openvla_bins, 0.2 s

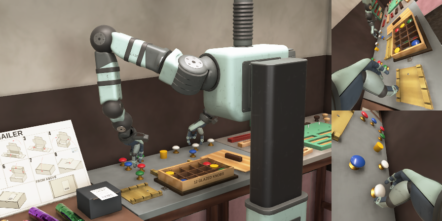R 143 156 2134, 4 97 22, -100 2 9, 28, tips 13 11 105, 13 68 106, 5 37 62, -8 34 55. L -103 190 1604, 2 98 21, -30 21 -93, 23, tips 12 -15 104, 12 -64 105, 5 -36 62, -8 -34 55. Base. Camera 1451, -3 -97 -22

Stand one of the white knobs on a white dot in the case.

128 134 129 128 128 129 94 128 128 128 128 128 128 128 128 128 128 128 128 128 128 128 128 128 128 72 128 128 128 128 128 128 128 128 128 128 128 128 128 128 128
